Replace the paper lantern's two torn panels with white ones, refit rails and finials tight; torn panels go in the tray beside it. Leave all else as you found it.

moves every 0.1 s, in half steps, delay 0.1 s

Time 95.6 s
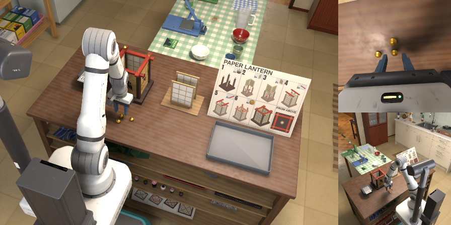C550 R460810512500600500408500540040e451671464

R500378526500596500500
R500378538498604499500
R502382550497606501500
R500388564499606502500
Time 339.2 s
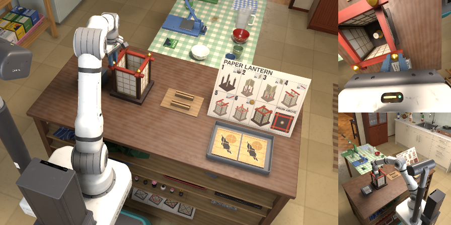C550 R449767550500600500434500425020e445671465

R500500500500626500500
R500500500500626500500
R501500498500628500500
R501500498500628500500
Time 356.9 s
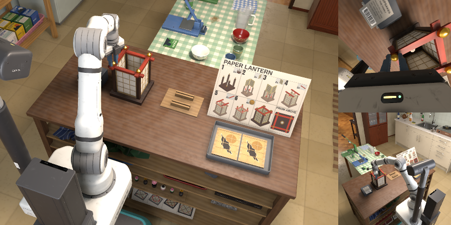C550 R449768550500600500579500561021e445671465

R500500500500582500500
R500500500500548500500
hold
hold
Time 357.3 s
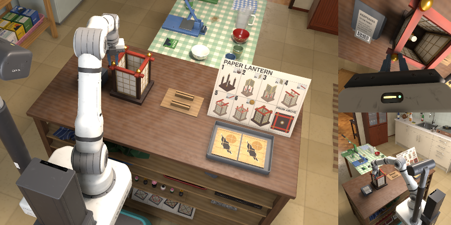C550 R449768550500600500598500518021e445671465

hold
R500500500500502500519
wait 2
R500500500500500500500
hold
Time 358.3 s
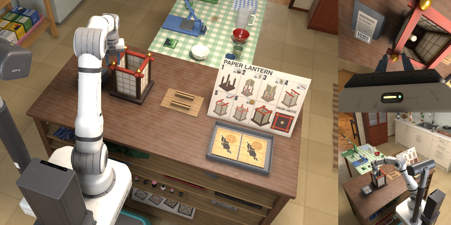C550 R449768550500600500598500517039e445671465

R506434518500472500500
R516426546500446500500
R529430575500420500500
R537448599500402500500
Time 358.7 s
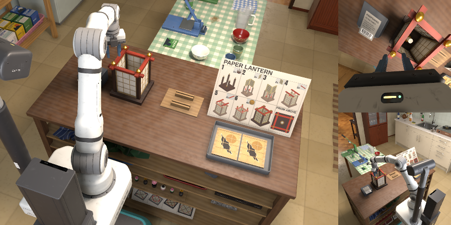C550 R450756554500600500593500536039e445671464

R543472609500398500500
R539502600500410500500
R530530577500432500500
R518548547500458500500
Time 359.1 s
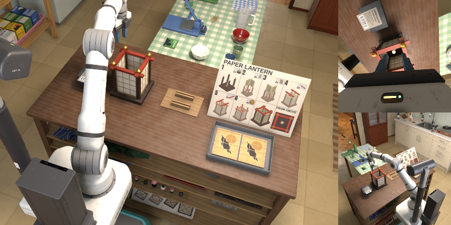C550 R458749574500600500552501586039e449684481

R508554521
R503546507
R502530501
R500516500
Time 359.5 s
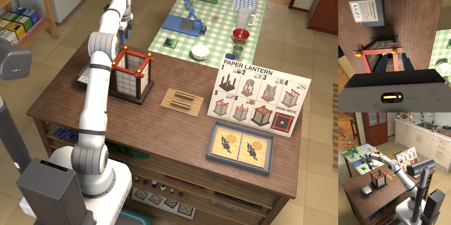C550 R460759581499600499535501594039e451692488

hold
hold
hold
hold
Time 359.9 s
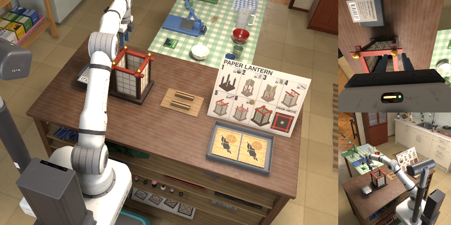C550 R460761581500600500535501594039e451692488

R501512498
R501524498
R501532498
R500530500
R500524500
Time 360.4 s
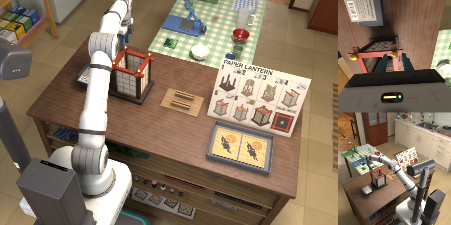C550 R461765580500600499535501594039e451693488

R500514500
hold
hold
R500500500501500498460
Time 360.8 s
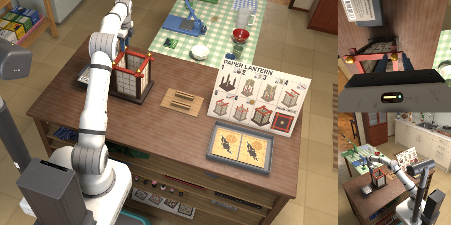C550 R461769580500600499535501594039e451693489

hold
hold
hold
hold
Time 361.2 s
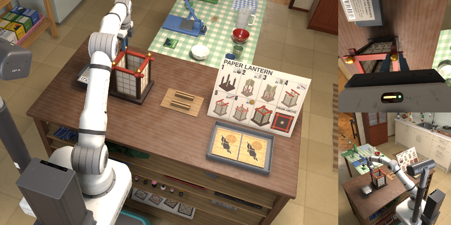C550 R461769580500600500535500594022e451693489

hold
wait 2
R500498500500512500500
R500498500500526500500
R500498500500544500500
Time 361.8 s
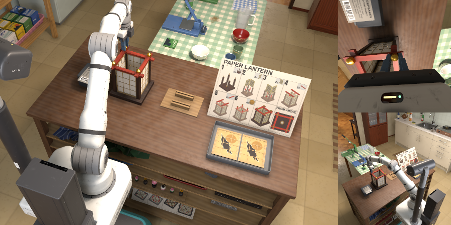C550 R461769580500600500540500592021e451693489

R500500500500490500500
hold
hold
hold
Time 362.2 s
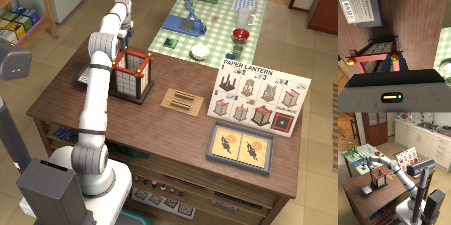C550 R461769580500600500539500592021e450693489

hold
R500500500500512500500
R500500500500524500500
R500500500500528500500
R500500500500524500500
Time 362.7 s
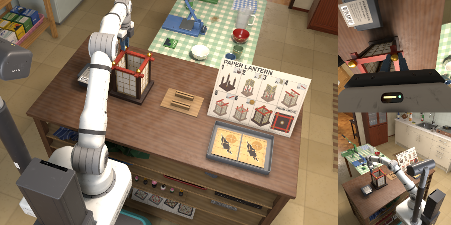C550 R461769580500600499547500588021e451693489

R500500500500516500500
hold
hold
R500500500500502500519
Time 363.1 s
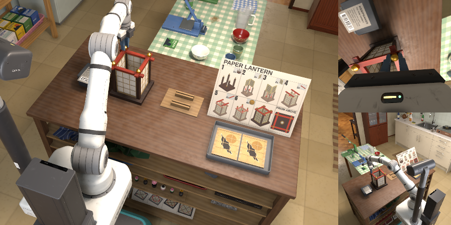C550 R461769580500600499555500584020e451693489

hold
hold
hold
hold
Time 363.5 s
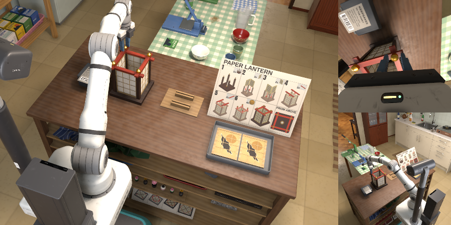C550 R461769581500600499555500583038e451694489

hold
R500496500
R500482500
R499462497500494500540
R498440487500472500500
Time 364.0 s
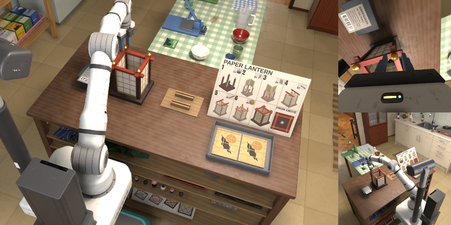C550 R461767581500600499555500583039e451693489

R498426477500444500500
R497422460500416500500
R494428445500398500500
R492434436500392500500
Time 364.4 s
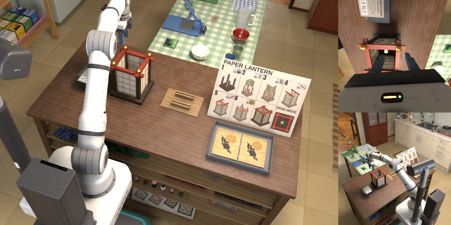C550 R460752575500600500515500599064e450687484

R492440436500398500500
R493452446498416499500
R496464457497438501500
R498476473497466501500
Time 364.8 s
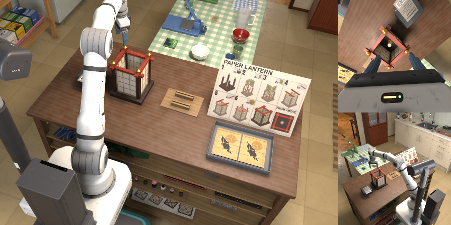C550 R459741563501600500451500587079e449676471

R500484486500486500500
R500492493
hold
R500500500
